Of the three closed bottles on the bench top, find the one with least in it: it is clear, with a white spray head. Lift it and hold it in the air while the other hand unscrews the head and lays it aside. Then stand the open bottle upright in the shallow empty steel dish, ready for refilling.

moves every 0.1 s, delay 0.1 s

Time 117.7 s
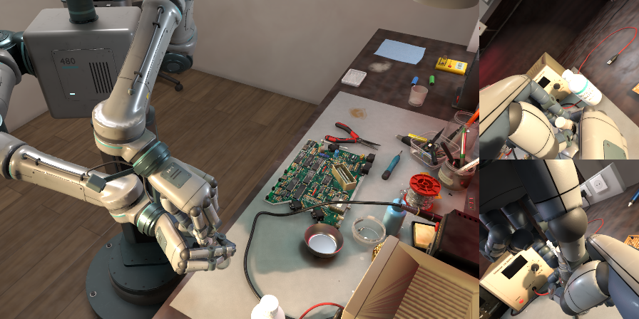C540 R495645360597522505505500400000t516541620i523553621m507548620r492529563l483531556e369625415 L483636360525597496422523558011t516467621i523441622m506441622r492472568l484469559e473556453

Rt499505498i500498499m498497498l500500501 Lt501489496
Rt500499500i500501500m499501500l500500499 Lt501487496i499506499m500506498r500500497l500499499
Rt499497500i500502501m499504500l500500499 Lt500489496i500505499m500505498r500500497
Rt500496500i500504501m500505500l501500500
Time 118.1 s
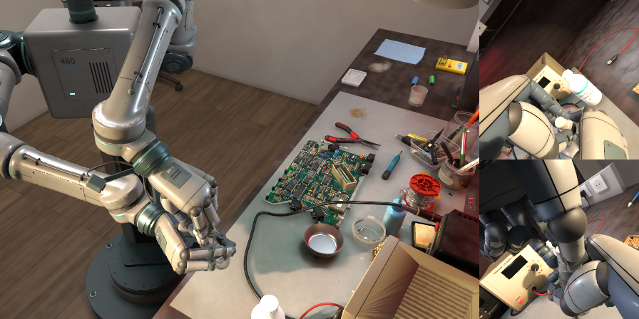C540 R495645360597522504504500400000t516539621i523554621m506549620r492529563l482531556e369625415 L483636360525597496422523558011t516467621i523441622m506441623r492472565l483469557e473556453

Rt499483500i500518502m500522502r500500505l500501504 Lr500499498
Rt499479500i500518502m500520502r499502512l500500506
Ri500515501m500517502l500500507
Rt500495501i500507500r499502510l500500510
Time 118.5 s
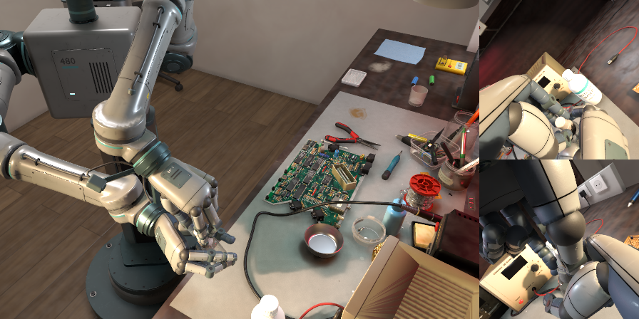C540 R495645360597522504505500400036t515520621i523572624m506570622r491530571l482531561e369625415 L484636360526597496422523558011t515467621i524441622m506441623r492471564l483469556e473556453

Rt500502500i501503499r500503509l500501507
Ri500501499r500504510l500501506 Lt502488496m500506498
Rt500503500m500501500r500504509 Lt502486495i499506498m500507497
Ri500499499r499503507l500500503 Lt502488496i499505499m500506498
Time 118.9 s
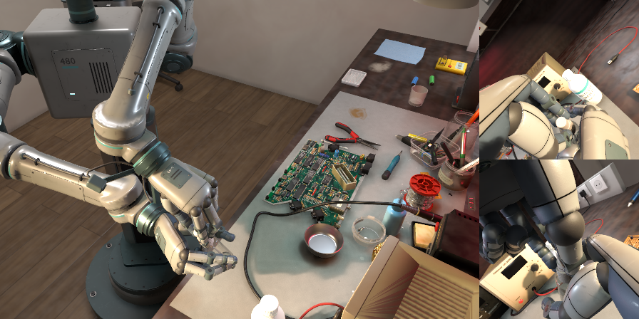C540 R495645360597522505505500400037t515521621i524574623m507572623r491533581l482532569e369625415 L484636360526597496422523558011t515467621i524441622m506441623r492471564l483469556e473556453

Rl500500502 L501500499500500502500t502486495i498506498m499507497
Ri500499500 L502499499500500504500t502484494i498507498m499509497
Rr500501503 L504498500501500507500i498508497m499509496
Rr500501502 L506497499501500510500i499508498
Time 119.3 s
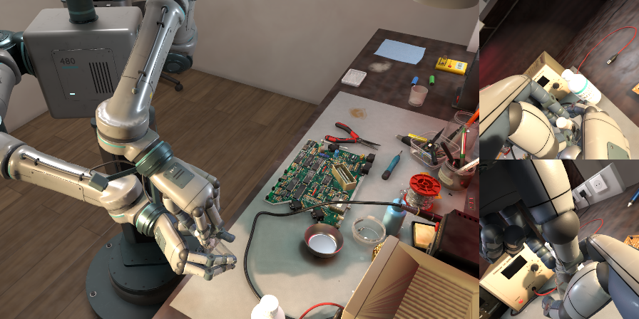C540 R495645360597522505505500400036t515522622i524573623m507573623r491534584l482532570e369625415 L484635360521598497421519558011t515466621i523440622m506441623r492471564l483469556e476556453

Rr500500501 L508497499501500512500t502490496i499505499m500506498
L509497499501500512500
Rr500499499 L509497499501500512500
Rr500499499 L508496499501500512500t501489496m500505498
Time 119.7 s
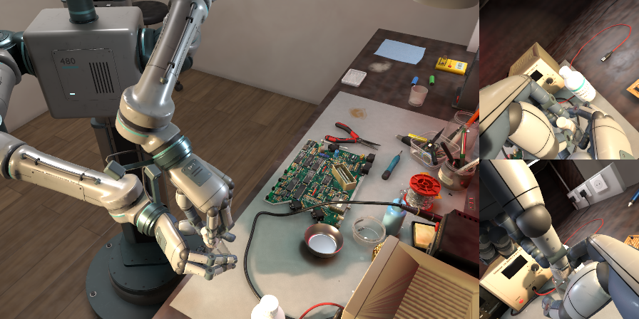C540 R495645360597522505505500400036t515522622i524573623m507573623r491534584l482532570e369625415 L487634359503600498419504559011t516467621i523440622m506441623r492471564l483469556e485558456

Rr501499498 L507497499501500511500
Rr501498497 L507498499501500510500e513505504
Rr501498496 L504499499501500506500
Rr500498496
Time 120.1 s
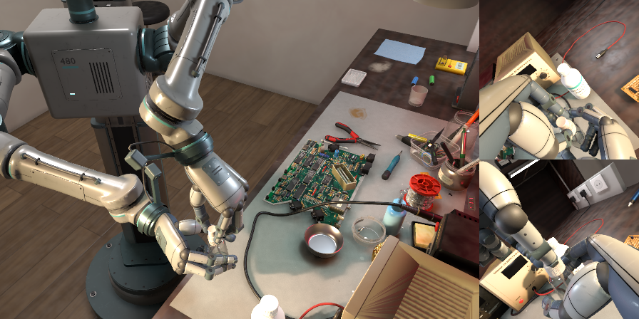C540 R495645360597522505505500400036t515522622i524573623m507573623r491532581l482532570e369625415 L490633359490600500419492559011t516467621i523440622m506442623r492471564l483469556e491560457

Rr500499496
Rr500499497 Lt501487496i499508498m500506499
Rr500500497
hold
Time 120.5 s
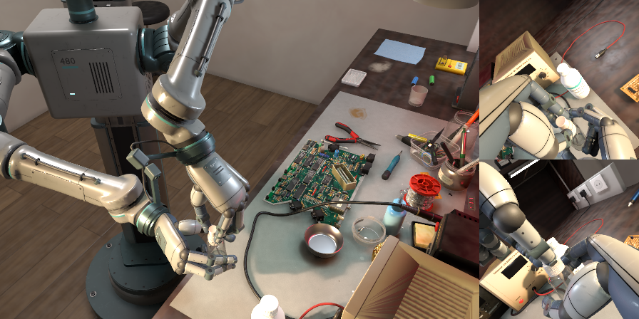C540 R495645360597522505505500400036t515522622i524573623m507573623r492531577l482532570e369625415 L489633359490599500419492559010t515467621i523441622m506442623r492471564l483469556e491561457

hold
hold
Rt500505500i500494500m500495500r500500501 L501499502496500501500t501486495
L501499503492500501500t502485495
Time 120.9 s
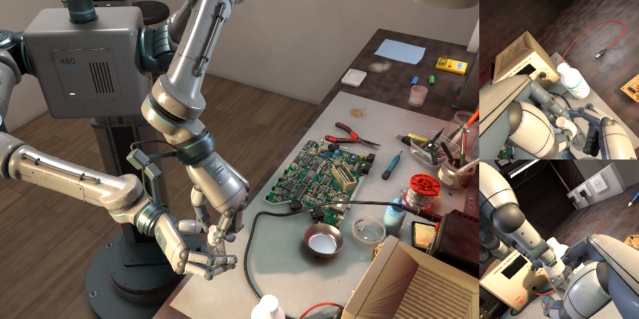C540 R495645360597522505505500400036t515522622i524573623m507573623r492531576l482532570e369625415 L489633359490599500419492559010t515467621i523441622m506443623r492471564l483469556e491561457

Ri500494500m500495500 L502499504490500501500i499508498m500506497
Rt500504500i500494500m500495500r500500501 L502499503490500501500
Rt500504500i500494500m500495500 L501499502492500501500
Rt500504500i500494499m500495500 L500500502495500501500
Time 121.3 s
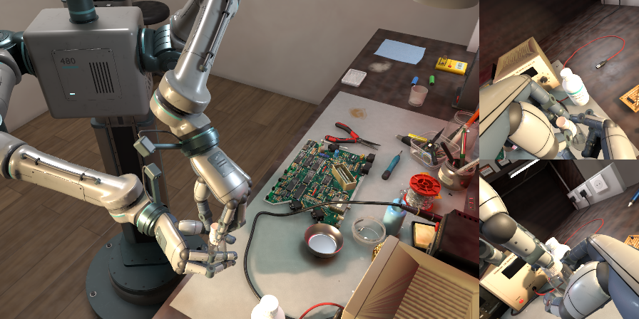C540 R495645360597522505505500400021t515529622i524565623m507566623r492531578l482532570e369625415 L490632360488598485420499560010t515467622i523441622m506443623r492471564l483469556e496560464

Rt500504500i500499500m500495500 L500500501
Rt500504500m500495500
Rt500504500m500495500
Rt500504500m500495500
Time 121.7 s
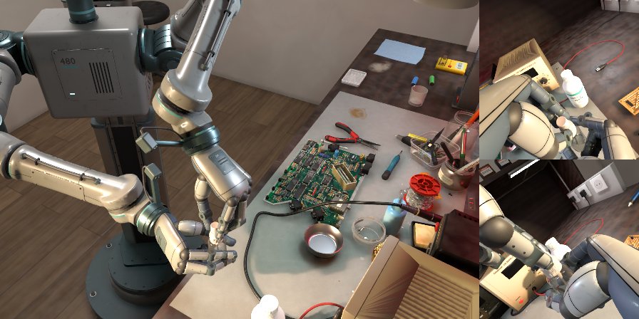C540 R495645360597522505505500400014t515533622i524564623m507560623r492531578l482532570e369625415 L490632360487598483420500559010t515467622i523441622m506443623r492471564l483469556e496559465

Rt500504500m500495500
Rt500499500m500495500
hold
Rt501509497i499494499m499496498r500500499l501500499
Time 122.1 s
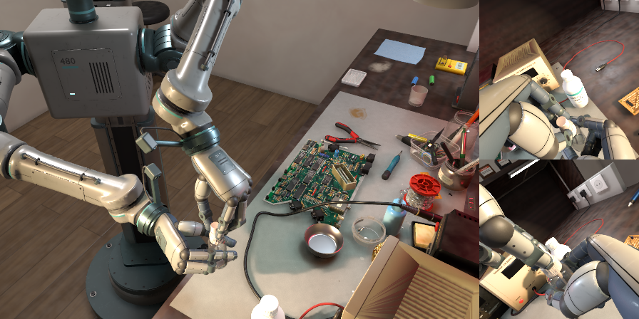C540 R495645360597522505505500400012t515533622i524564623m507555624r492531578l482532570e369625415 L490632360487598483420500559010t515467622i523441622m506443623r492471564l483469556e496560465

Rt502520493i499489498m499493496r500499496l501500497
Rt503530486i498484496m499488493l502499496
Rt504533482i497482494m499485491r500499496
Rr500499496l502500496
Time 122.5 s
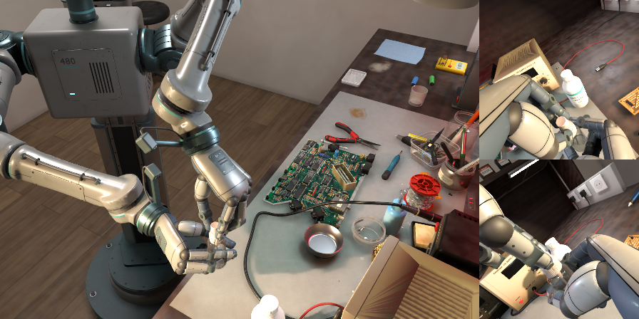C540 R495645360597522505505500400004t515538621i524561623m507553622r492530574l482531567e369625415 L490632360487598483420500560010t515467622i523441622m506443623r492471564l483469556e496559465

Rt504529484r500499496l502500496
Rt504528485r500499496l501500496
Rt504528486i499487496r500499496l501499496
hold
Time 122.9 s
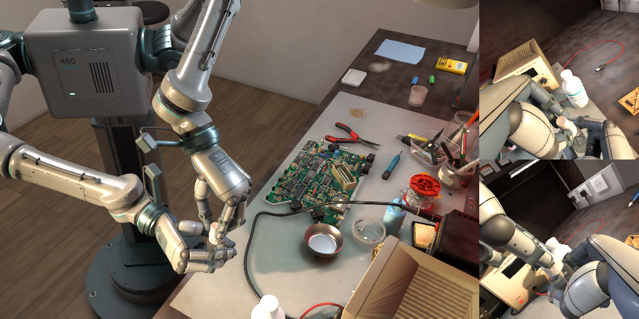C540 R495645360597522505505500400001t515539620i522558622m505552621r492530570l483531562e369625415 L490632360487598483420500560010t515467622i523441622m506443623r492471564l483469556e496560465

Rr500499496l501500497
Ri497485495m500488493r500500496 Lt501488496i499506499m500504499
Lt500496499i500502500m500501500
Rt504528486r499500497l500501498 Lt500501500i500499500m500499500r500500499
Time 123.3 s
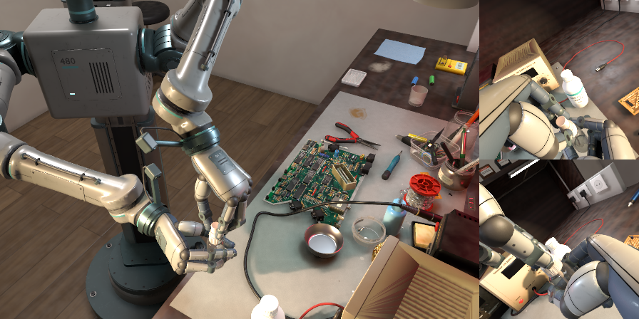C540 R495645360597522505505500400002t515539620i523559622m508552621r492529566l483530558e369625415 L490632360487598483420500559010t516467622i524441622m506443623r492471564l483469556e496560465

Lt500503500i500497501m500496500r500500501
Lt500504500i500495501m500494500r499500500
Lt499512500i500486501m500483500r500500505l499499504
Lt499512500i500488501m500487500r499499509l500500505
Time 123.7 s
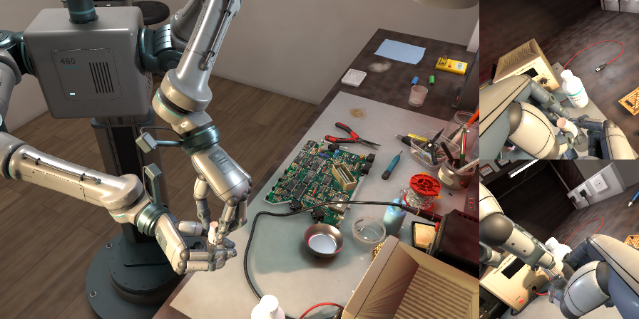C540 R495645360597522505505500400001t515539619i523559622m508552621r492529564l482531557e369625415 L490632360487598483420500559018t516471622i524437623m506439623r492471565l483469557e496559465

Lt499507500i500491500l500500507
Rt503524489i499487496m497490495r500500499 Lt500501500i500498499m500498500r499498508l500500510
Rt502518493i499491498m497493497 Lt500497500i500501499r500498505
Lr500499503l500500505
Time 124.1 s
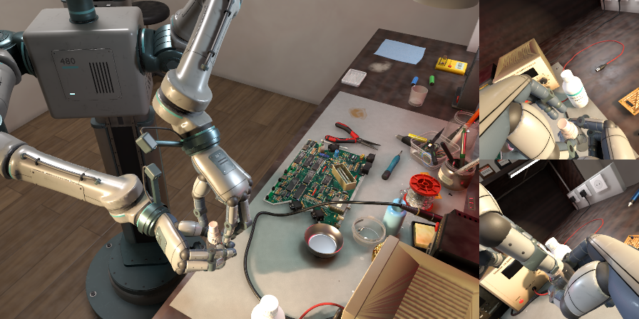C540 R495645360597522505505500400002t514539620i523559622m508552621r492529564l482531557e369625415 L490632360487598483420500559038t515480622i524427623m506427623r491470575l482469566e496560465

Ri498490497m497492496 Lr500499502l500499502
Rt504518493i498488497r500500499 L500500500500501500500l500499502
L500501499501506498500l500499502
L500501499502512496500
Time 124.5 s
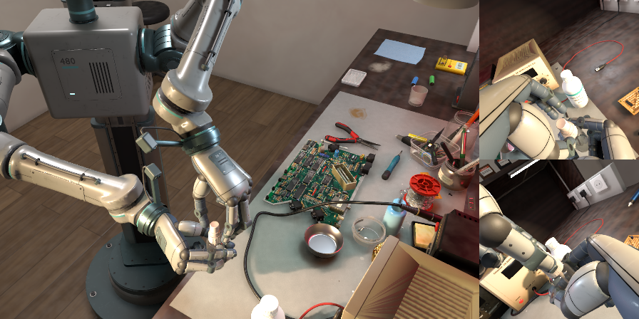C540 R495645360597522505505500400003t514538620i523561622m505552621r492529564l482531557e369625415 L490632360488598484422500563035t515477622i524428623m506427623r491468578l482468569e497560465

L499502499503515496500
L499502499504516496500l500500501
L500502499504515496500
L500502499503515496500
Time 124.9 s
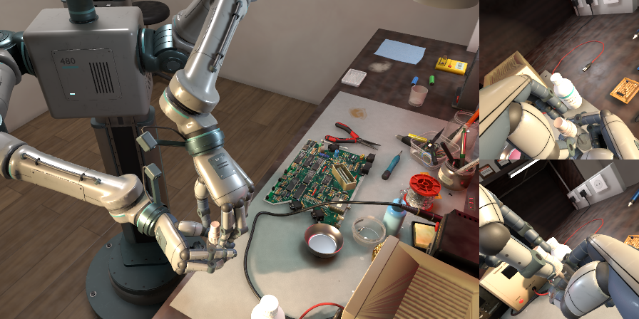C540 R495645360597522505505500400003t514538620i523560622m505552621r492529564l482531557e369625415 L490633360491599491436501577035t515478622i524428623m506427623r491468578l482468570e499561465

L499503499503515496500
L499503499503514496500
Rm500493497 L499503499503513496500
L499503499503512496500
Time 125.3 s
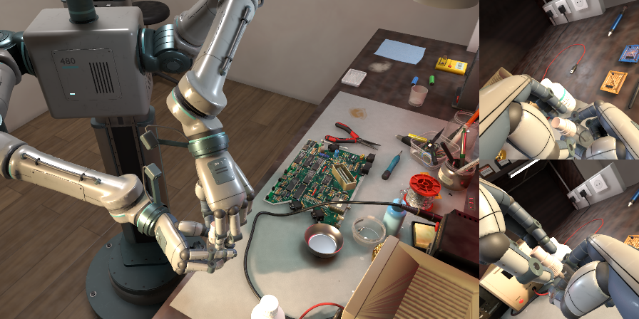C540 R495645360597522505505500400003t514538620i523560622m505552621r492529564l482531557e369625415 L490634359496600497457501590035t515478622i524428623m506427623r491468578l482468570e503565465

L499502499502511497500
L500502499502509498500
L500501500501505499500
hold
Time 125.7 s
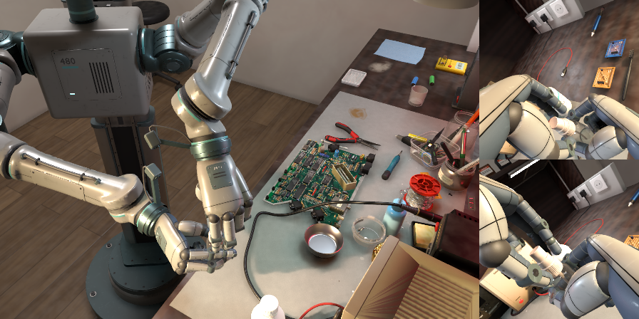C540 R495645360597522505505500400003t514538620i523560622m505552621r492529564l482531557e369625415 L490635359500600500469500595035t515478622i524428623m506427623r491468578l482468570e504566465

hold
hold
Rt505519493i498488496 L499502501t500495500i500504500m500505500
L498503503
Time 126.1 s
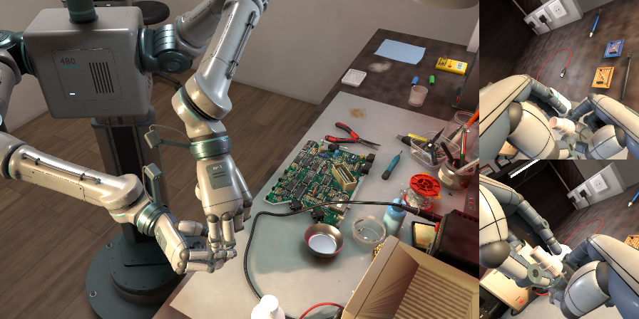C540 R495645360597522505505500400003t514538620i523560622m505552621r492529564l482531557e369625415 L489635359500600500469500595033t515477622i524428623m506428623r491468578l482468570e505566465

Lt500495500m500506500
Lt500496500i500504500m500506500
Lt500496500i500504500m500505500
Rt502518493m500492496 Lt500496500i500504500m500506500
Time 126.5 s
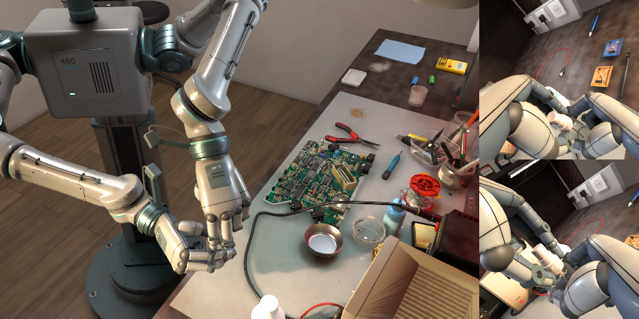C540 R495645360597522505505500400002t515539620i522558622m505552621r492529564l482531557e369625415 L489636360500600500469500595022t515471622i524433623m506435623r491468578l482468570e505566465

Lt500496500i500502500m500501500
L500500500t500495500i500499500
Lt501494498i500503499m500505498
Lt502482493i499511498m500513495r500501496l501500498
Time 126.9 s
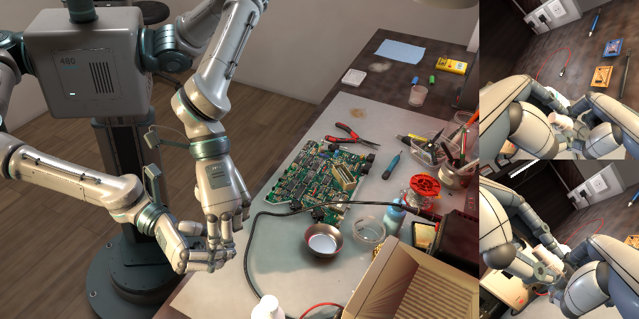C540 R495645360597522505505500400001t515539620i522558621m505552621r492529564l482531557e369625415 L489636360500600500469500595018t515468622i524434623m506436623r491468578l482468570e505566465

Lt504471486i497518495m499519492l501501496
L500499500t504469483i497519494m499519491r500501496l502501496
L500498500t504468483i497519494r500501496l502501496
Lr500501496l502500496
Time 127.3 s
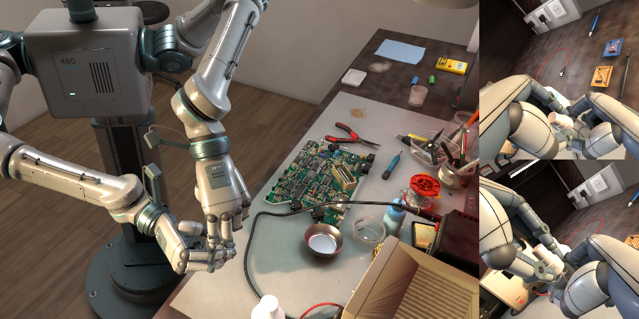C540 R495645360597522505505500400001t515539620i522558621m505552621r492529564l482531557e369625415 L489636360500600500469500595013t515466621i524436623m507439623r491469575l483469566e505566465

Lr500501496l501501496
Rt502520492i499489497m500491495 Lr500501496l501501496
Rt503523490i499487496m500489494 Lr500501496l500501496
Rt503526487i498485495m499488493
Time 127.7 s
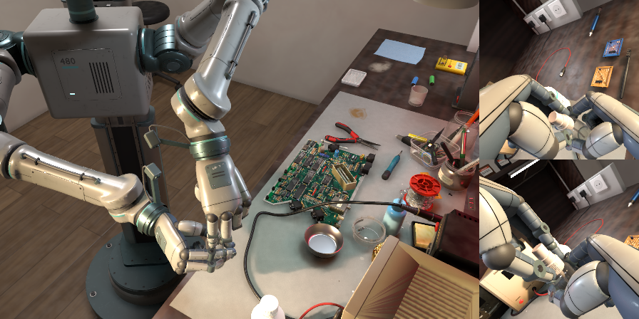C540 R495645360597522505505500400001t515539620i523559622m507552621r492529564l482531557e369625415 L489636360500600500469500595013t516466622i525437623m507439623r492471570l484470560e505566465

Ri497483494m498489494 Lr500501496
L500499500500499500500r500501496l500499499
Rt503525488 L500499500500492500500
L499499499500485500500r500500496l500499499
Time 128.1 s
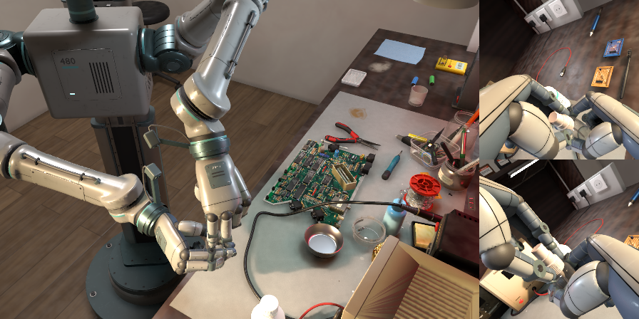C540 R495645360597522505505501400000t515540619i523558622m508551621r492529563l482531556e369624415 L489636360500600500464500593013t516467622i525437623m507439623r492472567l483469558e503565465

L498499499500482500500
L498499499500480500500
L499499499500480499500t507467483r500500497e476489489
L499499499500481499500
